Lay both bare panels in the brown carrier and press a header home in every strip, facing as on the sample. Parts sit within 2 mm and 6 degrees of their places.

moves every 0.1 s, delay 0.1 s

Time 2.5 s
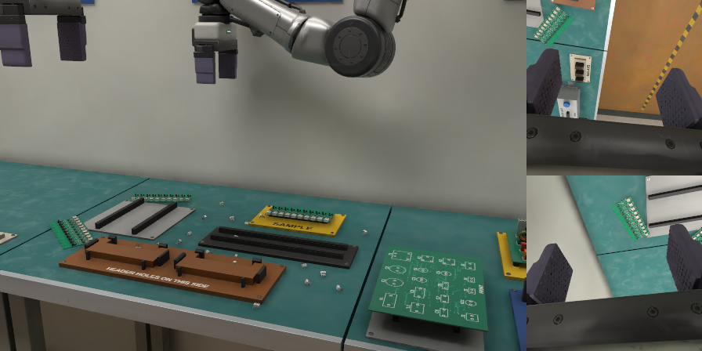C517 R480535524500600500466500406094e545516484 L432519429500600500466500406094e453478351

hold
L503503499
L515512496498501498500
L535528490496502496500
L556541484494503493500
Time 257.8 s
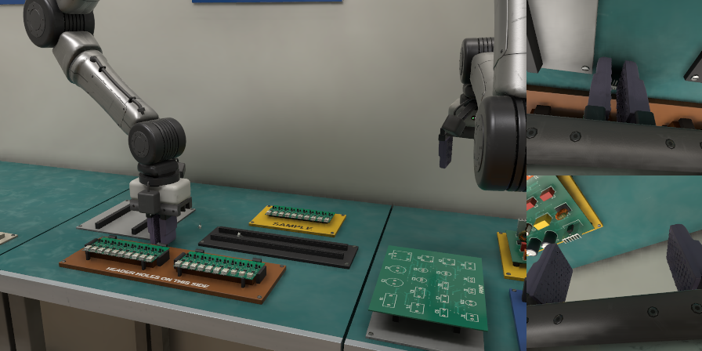C517 R595566467507599510417500555094e573535384 L459600469501600500594499465010e407505510

hold
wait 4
L500498500
L500494500500499500500
L500489500501497499500
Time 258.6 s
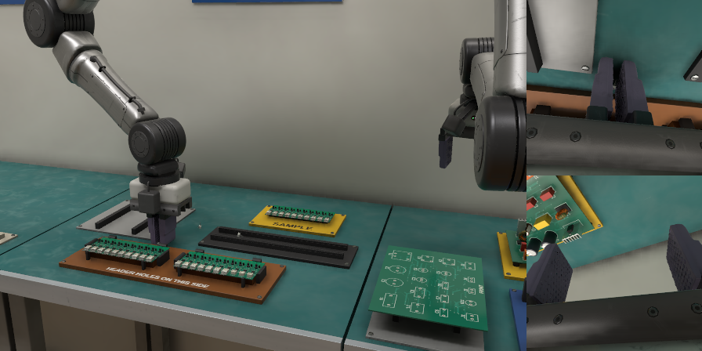C517 R595566467507599510417500555094e573535384 L459600469501600500594499465007e407505510

L500486500502494499500
L501484500505485499500
L502483502508476499500
L502486502511468499500
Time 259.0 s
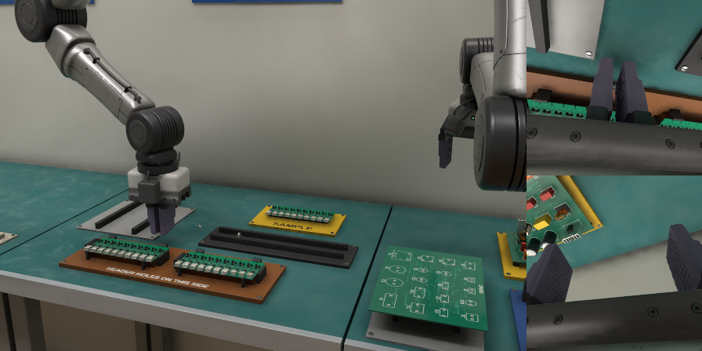C517 R595566467507599510417500555094e573535384 L459594469502600504597499477007e403502507

L502491502513464500500
L503495502513462502500e504517483
L503497502513461504500e510521484
L503498503512461506500
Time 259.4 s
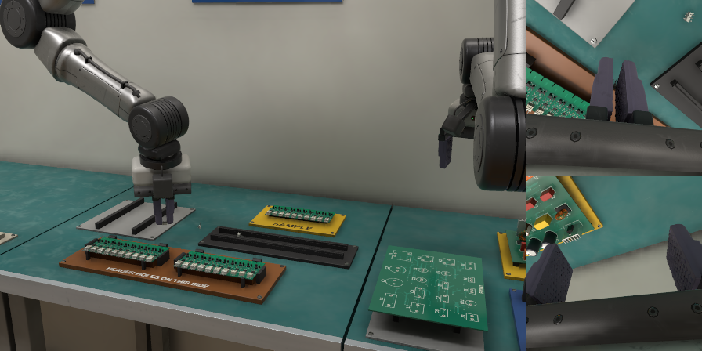C517 R595566467507599510417500555094e573535384 L460590470496598519598500521007e401506500

L503498502511462508500
L503498502510462509500
L502499502509462510500
L502499502507462512500
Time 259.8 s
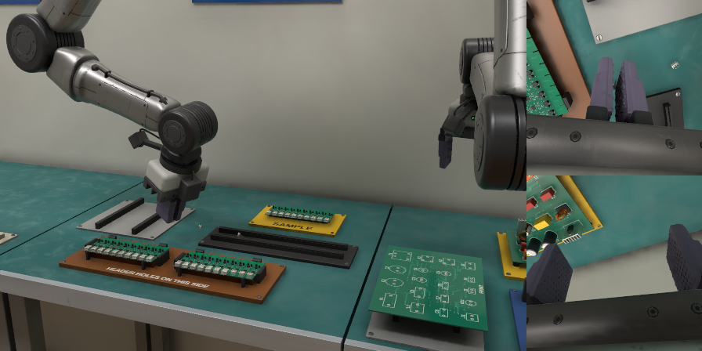C517 R595566467507599510417500555094e572535384 L461589471469592526565500576007e407516492

L502498503505462513500
L503498503503461513500
L502499502501461513500e513512492
L502499502499462513500e513507507
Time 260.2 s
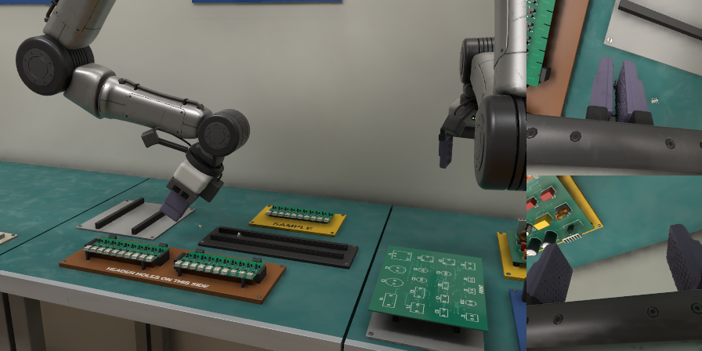C517 R595566467507599510417500555094e572535384 L462588472445583511519500598007e413523486

L503499503498462513500e511503516
L503499504496462512500e507498521
L502499502494462511500e502492525
L501500502492461511500e499487528
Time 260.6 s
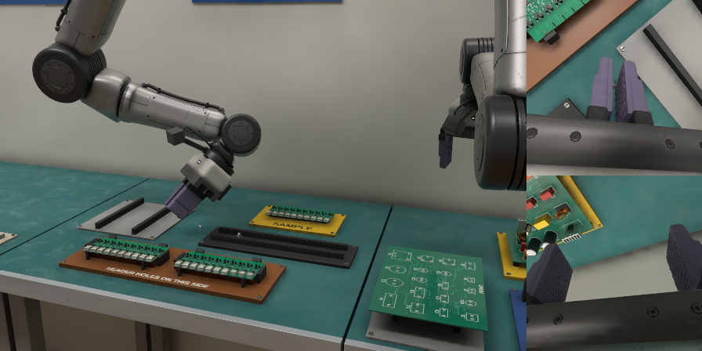C517 R595566467507599510417500555094e572535384 L463588473435569468456500590007e418525491

L502502502490462510500e496485525
L503507502490465507500
L502512502491469505500
L500515499494479503500e498501496
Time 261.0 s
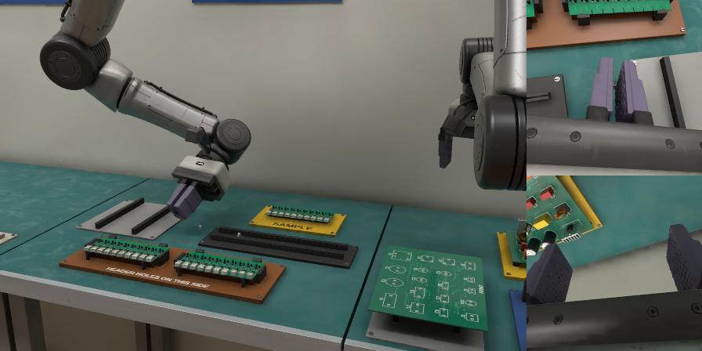C517 R595565467507599511417500555094e572535384 L464588474451555432418500558007e416520499

L500516500497489501500
L501512501
L501507500
L500504499500500500500
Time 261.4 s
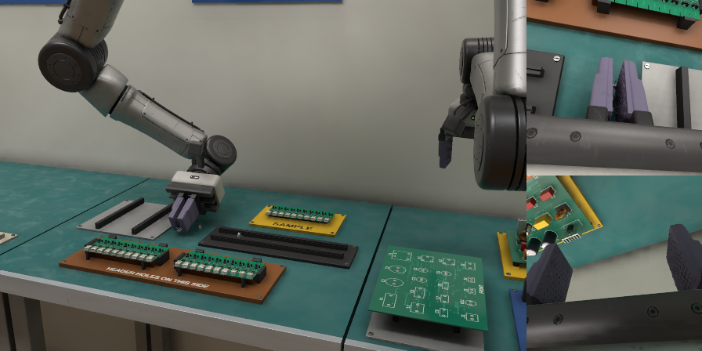C517 R595566467507599510417500555094e572535384 L465595475470547417406500533007e417521498

L499503500
hold
L500500500500500500515
hold
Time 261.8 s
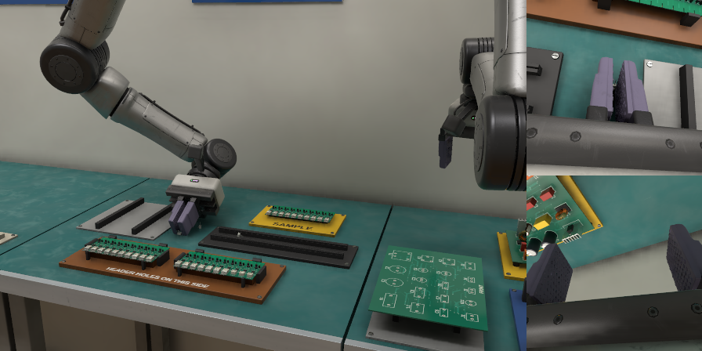C517 R595566467507599510417500555094e572535384 L465596475471547417406500533007e417522498

hold
hold
hold
hold
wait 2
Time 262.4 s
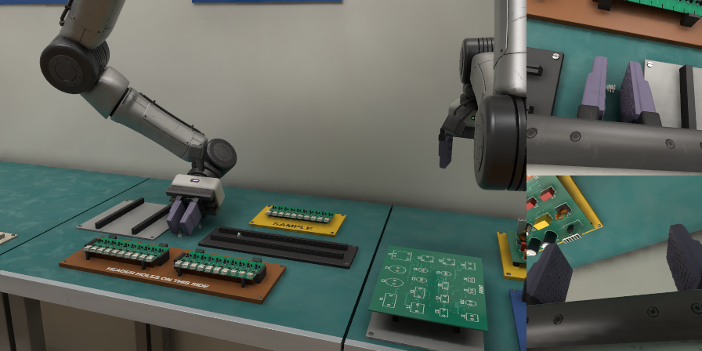C517 R595566467507599510417500555094e572535384 L465596475471547417406500533017e417522498

hold
hold
L500496500
L500491500502500499497
L500485501508500497500
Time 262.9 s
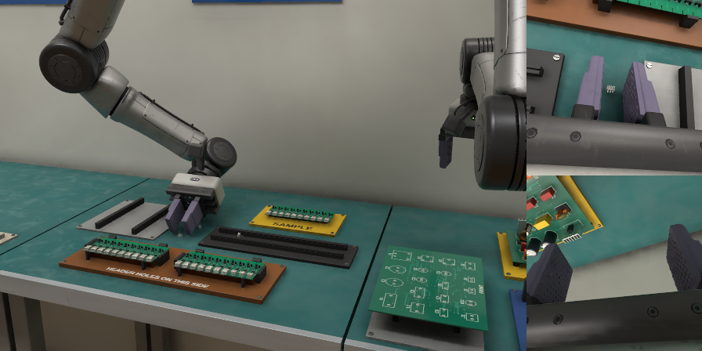C517 R595566467507599510417500555094e572535384 L465595475471547417406500533022e417522498

L500482502516500494500
L500487503529500490497
L501494504539500486500
L502500504541500485497
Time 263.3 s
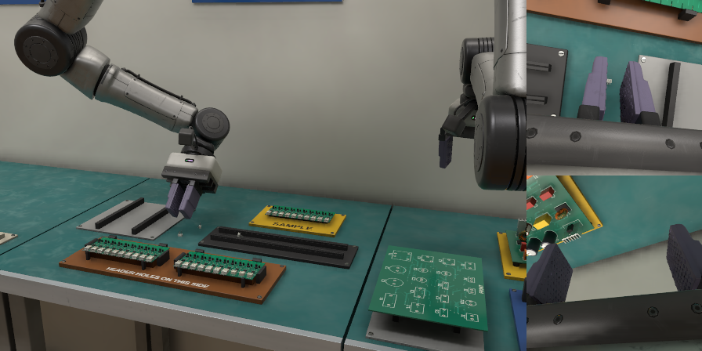C517 R595566467507599510417500555094e573535384 L465589476477575438406499534016e407514497

L502504505539500486500
L502505505537501486500
L502503505535501487500
L501502504534500487500
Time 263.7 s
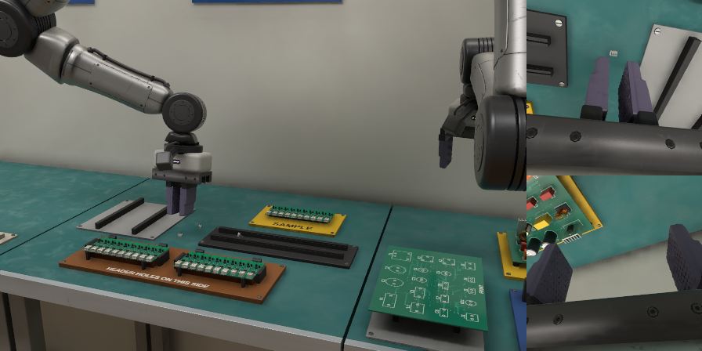C517 R595566467507599510417500555094e573535384 L466590478496599489406500534013e396506489

L501502504534500488500
L501503504534500488500
L501505503527501490500
L500509501518501494500e503507484
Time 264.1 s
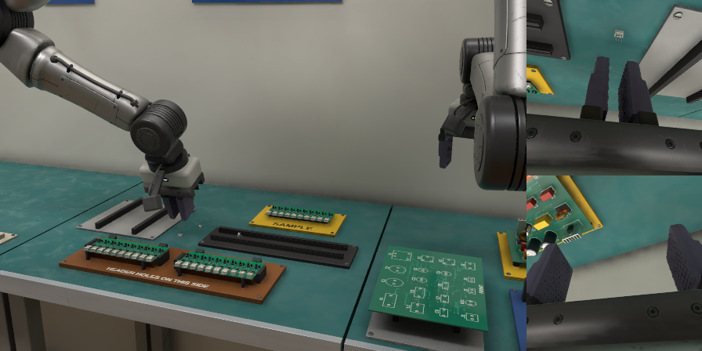C517 R595566467507599510417500555094e573535384 L466591479512594533406500534013e392504476

L500510502510500497500
L500509502
L499506500501500500500
hold
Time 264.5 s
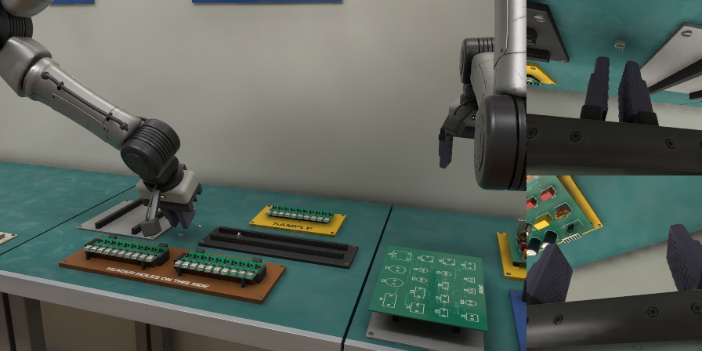C517 R595566467507599510417500555094e572535384 L466595480518586548406500535013e393507471

hold
hold
L501502501
L501505501
L501505501
